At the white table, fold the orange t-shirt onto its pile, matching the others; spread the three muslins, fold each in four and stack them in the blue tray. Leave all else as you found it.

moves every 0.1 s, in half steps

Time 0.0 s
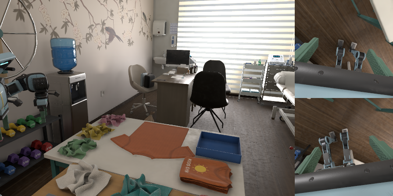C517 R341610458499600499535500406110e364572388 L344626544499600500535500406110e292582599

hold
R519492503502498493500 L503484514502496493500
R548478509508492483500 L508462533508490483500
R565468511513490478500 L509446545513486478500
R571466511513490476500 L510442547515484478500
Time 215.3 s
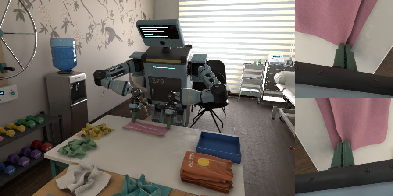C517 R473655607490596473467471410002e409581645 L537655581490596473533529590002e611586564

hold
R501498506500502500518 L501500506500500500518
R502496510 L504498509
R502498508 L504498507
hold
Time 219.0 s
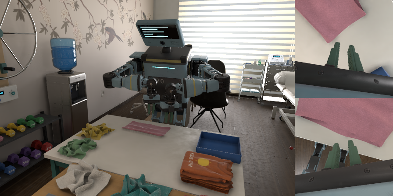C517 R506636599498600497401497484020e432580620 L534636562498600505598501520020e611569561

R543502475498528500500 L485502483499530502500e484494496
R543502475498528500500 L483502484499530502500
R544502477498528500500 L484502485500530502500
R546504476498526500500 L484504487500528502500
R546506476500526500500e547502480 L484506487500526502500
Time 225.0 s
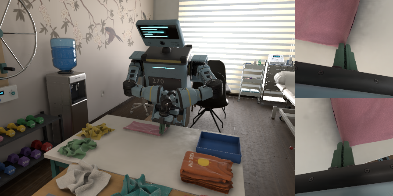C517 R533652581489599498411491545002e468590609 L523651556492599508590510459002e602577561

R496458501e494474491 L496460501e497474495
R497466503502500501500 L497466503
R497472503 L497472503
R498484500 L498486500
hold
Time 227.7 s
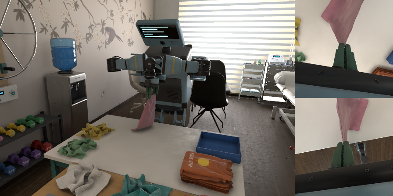C517 R511596588494599489405498532002e441550613 L501595563498600499595502469002e580545562

R467438508494486500500 L486438503494484500500
R473448507495478503500e475458523 L496448501494476501500
R476456504495470505500e481452523 L503454497495468505500
R478460501496466507500e483464521 L511460495498466507500
R479462499498466507500e487478516 L515464494498464509500
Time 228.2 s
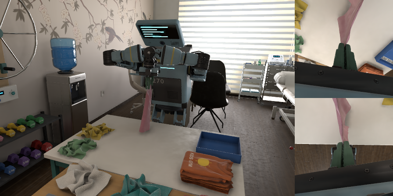C517 R503581590495598483400497509002e433540619 L501581563496600493600504493002e579537564

R480466495498464507500e487486514 L517468494498464509500
R480468493496464507500e487482516 L519468493500464506500
R480472495496464509500e486478518 L519474495500464506500
R484476494496464509500e490470519 L519476495498466507500
R485480491496466507500e488480517 L519478495498466507500
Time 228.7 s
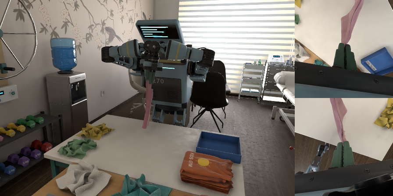C517 R498573588495597478404489475002e430534623 L506573561492599489596511526002e586532564

R485484491498466507500e490494511 L518484498500466506500
R485484491498466507500 L514484499500466506500
R485486491500468508500 L513488501500466506500
R487488491500468508500 L513490501500468508500
R489490488500468508500 L513490503502470508500
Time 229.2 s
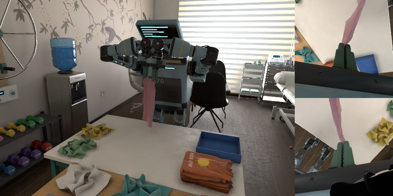C517 R494569586496597476417483446002e427534626 L510569561489598485581517555002e591530565

R489490488500470508500 L514490505501470506500
R487490489501472506500 L512490507501470506500
R489492488501472506500 L513492509501472506500e516488504
R489494488500472506500 L513494509501474506500e520486505
R491494490500474506500 L513494509500474506500
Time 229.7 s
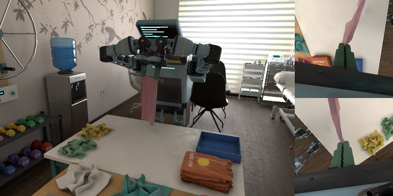C517 R491566582497597475437479425002e426535626 L513566563488598483562521576002e595527566

R491496490500476506500 L510496508500476506500
R493496487500478506500 L510496508501478506500
R493496487501478506500 L510496508501478506500
R493498489501480506500 L508496508501480504500
R493498489499482504500 L508498508501482504500
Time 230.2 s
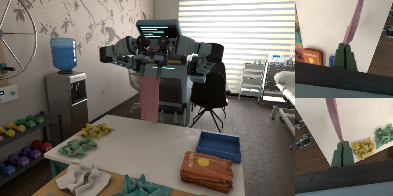C517 R489565579497597475455477414002e426536626 L516565565486597480543524587002e598525566

R494498491499484504500 L508500508501482504500
R494500493501486504500 L508500506501484504500
R497500495501490504500 L505500503
L502500501500498500500
hold
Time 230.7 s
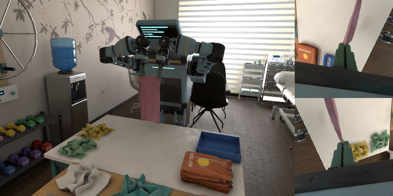C517 R488565577497597475466475409002e426536625 L517565567486597480533524591002e600525566

R498500500500502500500
hold
hold
B500501500
B500504500
B500508500
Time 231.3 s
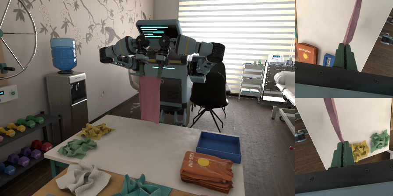C517 R488565577497597475465475409002e427536625 L517565567486597479533524591002e601525566

L503500497 B500511500
B500514500
B500517500
B500519500
B501521500
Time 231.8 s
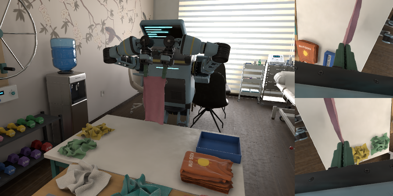C517 R496565574497597475465475409002e434536622 L525565564486597479533524591002e608525563

B501524500
B500526500
B500528501
B501530501
B501532500
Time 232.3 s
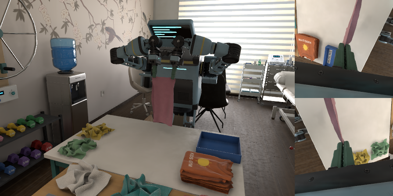C517 R510565569497597475466475409002e448536617 L539565559486597479533524591002e622525558

B500534500
B500536500
B501537500
B501537500
B500538501
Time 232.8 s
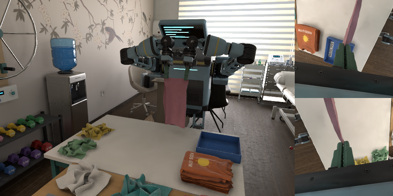C517 R529565562497597475466475409002e466536610 L558565551486597479533524591002e640525551

B500539501
B501539500
B501539500
B501539500
B501539500
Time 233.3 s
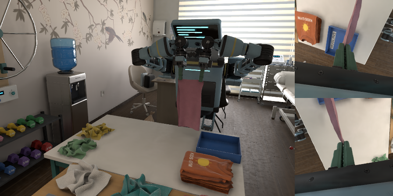C517 R549565554497597475466475409002e486536602 L578565544486597479533524591002e660525543

B500539501
B500538501
B501536500
B501535500
B500534500
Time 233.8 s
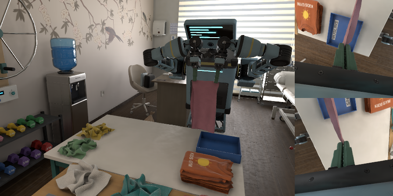C517 R568565546497597475466475409002e506536594 L597565536486597479532524591002e680525536

B500533500
B501531500
B501529501
B500526501
B500524500
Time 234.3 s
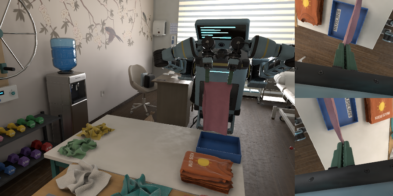C517 R584565540497597475466476409002e521536588 L613565530486597480532524592002e695525530

B500522500
B500519500
R498500500 B500517500
B501514500
B501511500
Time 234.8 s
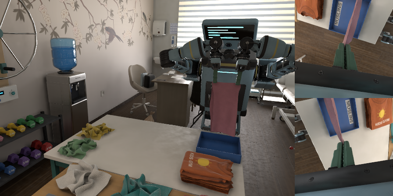C517 R593565537497597475466475409002e531536584 L622565527486597479532524592002e705525526

B500508500
B500505500
hold
hold
hold
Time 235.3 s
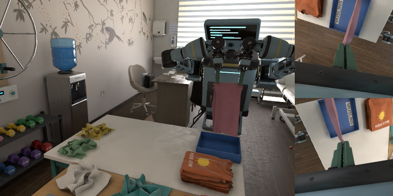C517 R595565536497597475466475409002e533536583 L624565526486597479532524592002e707525526

hold
hold
R500500500500500500500 L500500500
R500500500 L500500500
hold
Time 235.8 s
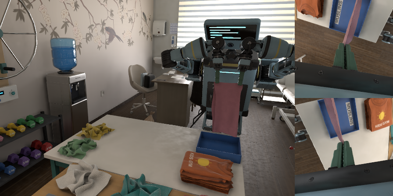C517 R595565536498597475466475409002e533537583 L624565526486597479532524592002e707525526

hold
hold
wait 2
R495510505500498500500 L498510507500498500500
R492522510502496501500e488498511 L495522514502496501500
R490530511502496501500e485494516 L494528516502496501500
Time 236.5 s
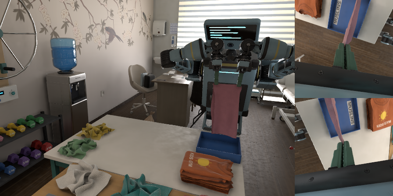C517 R594568537498597476468476408002e531537585 L623568528486597480531523592002e706526525

R491530513502496501500e485500514 L496530517502496500500
R493534512502494501500e487512507 L496536517502494500500
R493540512502494501500e485522506 L498542515502494500500
R495542512502496501500e488524503 L500542515502496500500
R499546511504496501500e490520502 L501544514504496499500
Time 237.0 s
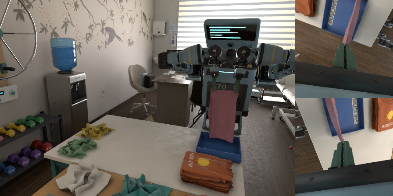C517 R593579541498597478472478407002e528540587 L623579532487597481527522594002e705529524

R501552510 L502552510504498499500
R500548506504500499500 L501550504504500499500
R493550489 L497550486504502499500
R489544472503502497500 L490544469503502497500
R488542462505504497500 L487542458503502497500
